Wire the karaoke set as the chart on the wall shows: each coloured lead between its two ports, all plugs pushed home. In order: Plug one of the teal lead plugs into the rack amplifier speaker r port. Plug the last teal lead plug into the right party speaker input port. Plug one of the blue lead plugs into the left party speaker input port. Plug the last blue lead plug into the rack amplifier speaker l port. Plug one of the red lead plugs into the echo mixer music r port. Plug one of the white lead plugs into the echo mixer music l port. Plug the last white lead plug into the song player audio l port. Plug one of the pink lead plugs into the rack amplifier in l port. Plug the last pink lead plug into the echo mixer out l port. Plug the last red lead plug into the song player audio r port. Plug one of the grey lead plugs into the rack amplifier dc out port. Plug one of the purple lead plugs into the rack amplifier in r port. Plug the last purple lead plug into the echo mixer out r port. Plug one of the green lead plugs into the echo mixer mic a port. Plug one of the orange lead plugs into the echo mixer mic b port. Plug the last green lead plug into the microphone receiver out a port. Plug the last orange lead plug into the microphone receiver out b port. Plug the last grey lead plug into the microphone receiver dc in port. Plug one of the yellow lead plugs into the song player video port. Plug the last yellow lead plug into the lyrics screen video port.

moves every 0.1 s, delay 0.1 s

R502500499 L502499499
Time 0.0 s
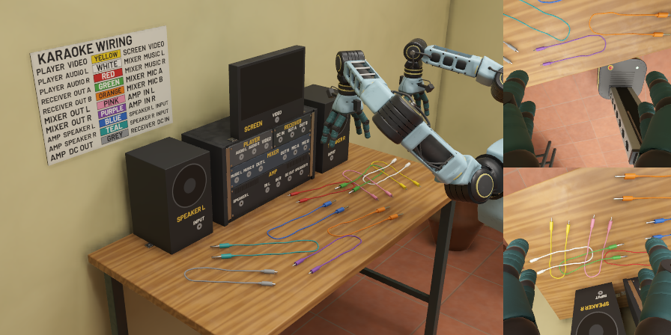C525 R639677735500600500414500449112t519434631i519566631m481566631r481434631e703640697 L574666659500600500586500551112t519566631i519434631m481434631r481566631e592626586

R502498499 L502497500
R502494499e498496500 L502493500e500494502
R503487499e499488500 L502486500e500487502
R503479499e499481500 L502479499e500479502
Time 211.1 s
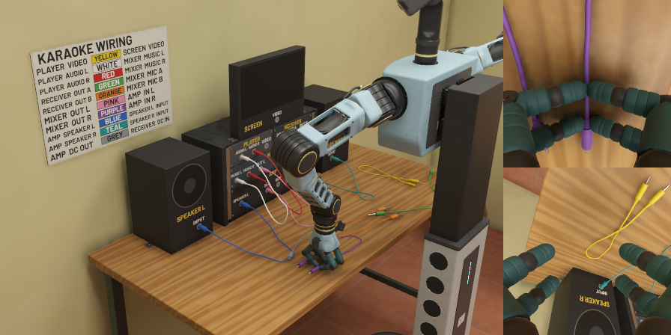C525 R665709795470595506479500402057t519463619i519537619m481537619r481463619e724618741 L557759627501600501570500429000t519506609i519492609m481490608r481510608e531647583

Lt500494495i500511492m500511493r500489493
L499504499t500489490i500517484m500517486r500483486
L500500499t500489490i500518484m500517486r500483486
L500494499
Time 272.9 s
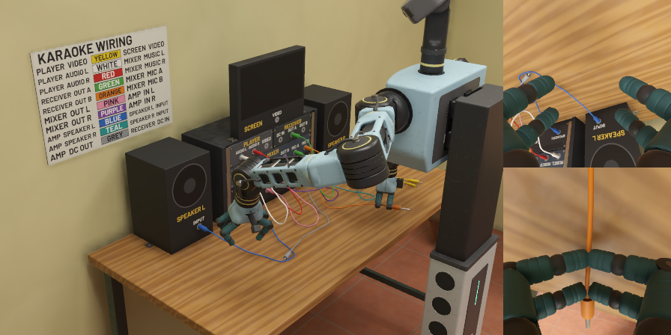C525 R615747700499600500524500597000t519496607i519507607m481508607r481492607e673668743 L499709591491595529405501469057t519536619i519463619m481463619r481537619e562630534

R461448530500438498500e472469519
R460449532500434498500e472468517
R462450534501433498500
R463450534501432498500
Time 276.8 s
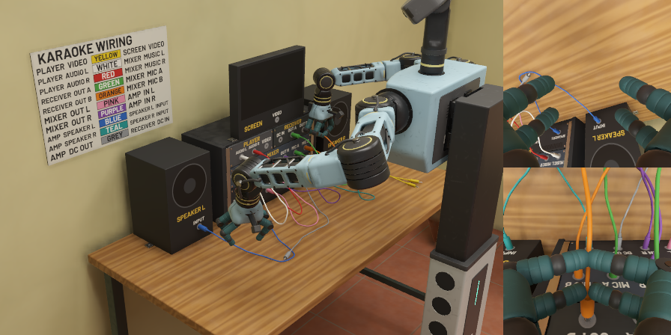C525 R565705753496600504433500426000t519496607i519506607m481508607r481492607e643642752 L499709591491595529405501469057t519536619i519463619m481463619r481537619e563630534

R495500507
R494499507
R493499508
R492500509
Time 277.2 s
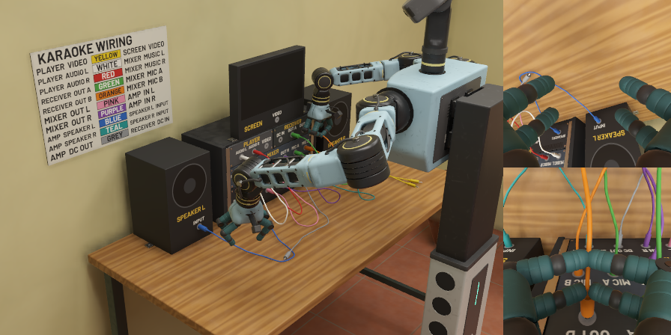C525 R564705754496600504433500426000t519496607i519506607m481508608r481492607e642641752 L499709590491595529405500469057t519536619i519463619m481463619r481537619e562630534

R490500511
R490500510
R492500509
hold
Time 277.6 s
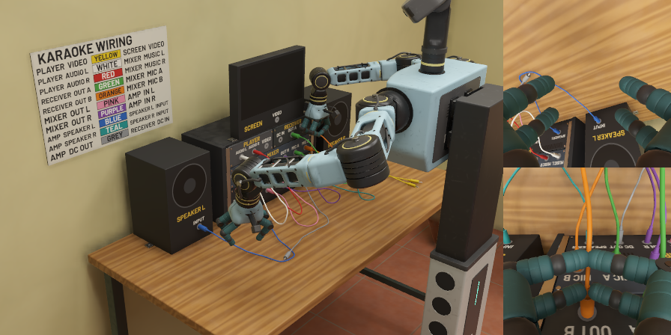C525 R562705755496600504433500426000t519496607i519506607m481508608r481492607e640641751 L499709590491595529405500469057t519536619i519463619m481463619r481537619e562630534

hold
R495500506
R497500504
R499500503
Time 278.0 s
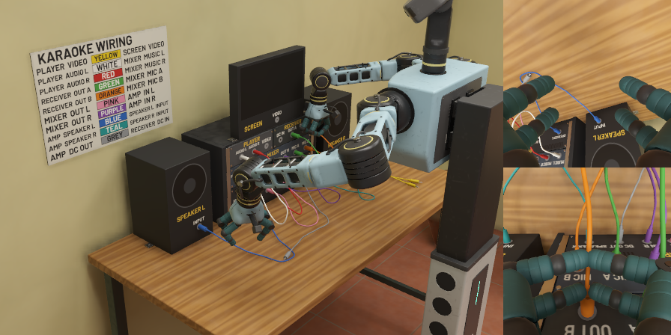C525 R562705755495600504433500426000t519496607i519506607m481508608r481492607e640641751 L499709590491595529405500469057t519536619i519463619m481463619r481537619e562630534

R500500502
R500499501
R500499501
hold
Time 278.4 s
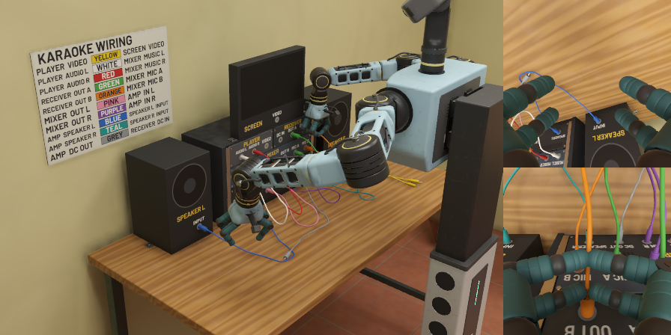C525 R562705755495600504433500426000t519496607i519506607m481508608r481492607e641641752 L499709590491595529405501469057t519536619i519463619m481463619r481537619e562630534

Ri500488491
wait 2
Rt500505497i500491494m500489493r500510493 L497503506t500488490i500512490m500512490r500488490
R499500502t500492505i500504504m500503503r500497503 L492508514500498500500t500497499i500505499m500505499r500495499
Rt500476510i500523511m500521510r500479510 L484517528499491500500t500491497i500515495m500514495r500486495
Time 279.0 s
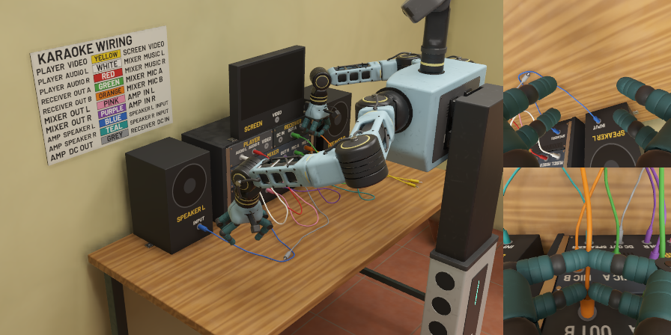C525 R562705755496600504433500426000t519494608i519507608m481509609r481491608e641641752 L498710592491595529405501469043t519529614i519470614m481470615r481530615e560630535

R500499501t500470511i500529511m500528511r500472511 L477525542497480499500t500497496i500504496m500504496r500496496
R504494498t500470507i500527508m500528508r500470508 L475532555496463498500t500497496i500502496m500502496r500498496
R513486494t500476503i500515503m500515503r500484503 L480535563495447497500t500499497i500499497m500499497r500501497
R533476491501498501500t500480502r500494501 L501535567495437496500t500499498i500500498m500500498r500500498
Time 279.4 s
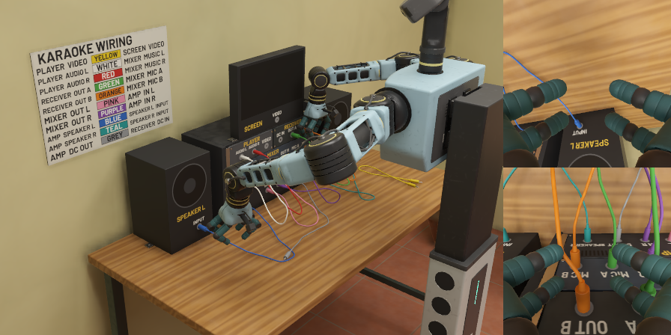C525 R562703755496600504433500426056t519462619i519534619m481536619r481463619e642640752 L489720607486597520421502438036t519526611i519474611m481474612r481526612e542632544

R551469490501495502500t500498500m500501500 L524532566495433495500t500498499i500503499m500503499r500497499
R569475496502491503500t500502499r500501500 L547529560496432494500t500492496i500512494m500513494r500488494
R580487504503488504500t500504498r500501500 L561525553498432493500t500498499i500504498m500504498r500496498
R587497511503487504500 L568522547500431493500t500493495i500510493m500510493r500490493e468517554
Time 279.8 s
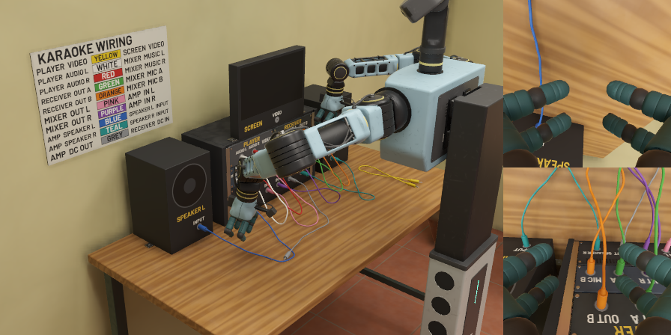C525 R581695753491599506439500421058t519462619i519536619m481537619r481463619e663637755 L500731627485599503486500401023t519521608i519481608m481481608r481519608e524637562

R590503514503486505500 L570521545501431492500t500504501i500494502m500494501r500506501
R590506516503486505500 L568521543503431492500r500506502
R590508517503485505500 L565524540505432492500
R589512518503485505500 L556532535506438493500
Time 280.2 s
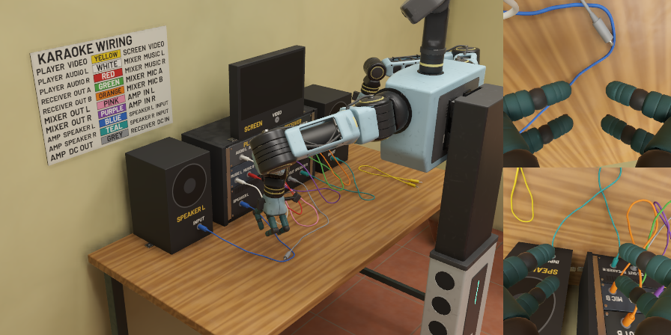C525 R606697758484598508451499413057t519463619i519536619m481537619r481463619e687636750 L520737640493600496552500414030t519524609i519478609m481478608r481522608e518642575

R588515518503485505500e574481442 L545539528506446495500
R586517518503486506500e560483439 L529539518505463496500
R585518518502486506500e548486440 L515532509503479498500
R582519518502487506500e536489446 L505521502502491499500
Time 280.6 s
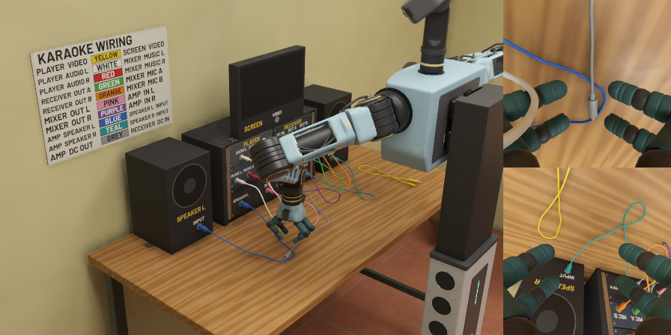C525 R638703765475597508468499405057t519463619i519536619m481537619r481463619e717628727 L535750649499600499590500457033t519525609i519476609m481476609r481525609e517654589

R577517517502489505500e525492456
R562514514502492503500
R544509509
R525506504
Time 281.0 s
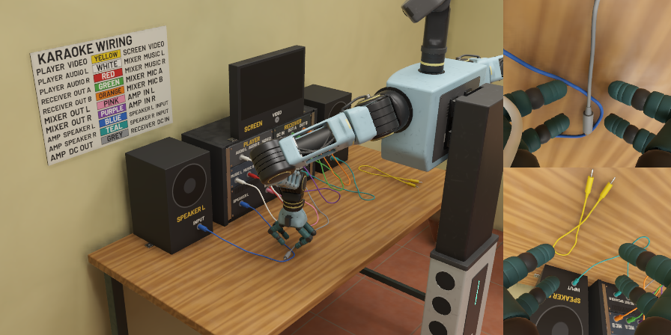C525 R660708770470595506478499402057t519463619i519536619m481537619r481463619e724626714 L535753649500600500591500460033t519525609i519476609m481475609r481525609e518655589

hold
R504500500
hold
hold
hold
